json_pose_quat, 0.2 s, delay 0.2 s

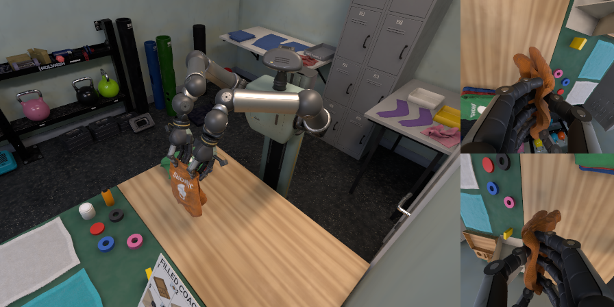R 670 -44 1115, 30 13 -94, -95 2 -30, 5, tips 0 -16 145, 23 3 145, 0 7 147, -23 -1 146. L 670 54 1119, 30 -16 -94, 95 2 30, 5, tips 0 17 145, 23 0 145, 0 -5 148, -23 2 145. Base. Camera 1120 576 1824, -58 -47 -66, -65 76 3
{"right": {"position": [0.670, -0.044, 1.115], "rotation": [0.154, -0.698, 0.697, -0.061], "gripper": 0.005, "thumb": [0.000, -0.016, 0.145], "index": [0.023, 0.003, 0.145], "middle": [0.000, 0.007, 0.147], "ring": [-0.023, -0.001, 0.146]}, "left": {"position": [0.670, 0.054, 1.119], "rotation": [0.164, 0.697, 0.696, 0.051], "gripper": 0.005, "thumb": [0.000, 0.017, 0.145], "index": [0.023, 0.000, 0.145], "middle": [0.000, -0.005, 0.148], "ring": [-0.023, 0.002, 0.145]}, "base": [0.000, 0.000, 0.000]}

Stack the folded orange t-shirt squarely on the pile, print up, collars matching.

{"right": {"position": [0.667, -0.054, 1.118], "rotation": [0.162, -0.696, 0.696, -0.062], "gripper": 0.000, "thumb": [0.000, 0.002, 0.137], "index": [0.023, -0.002, 0.143], "middle": [0.000, -0.005, 0.142], "ring": [-0.023, -0.008, 0.142]}, "left": {"position": [0.666, 0.044, 1.122], "rotation": [0.162, 0.698, 0.695, 0.057], "gripper": 0.000, "thumb": [0.000, 0.001, 0.137], "index": [0.023, 0.004, 0.143], "middle": [0.000, 0.007, 0.142], "ring": [-0.023, 0.008, 0.143]}, "base": [-0.057, -0.081, -0.190]}
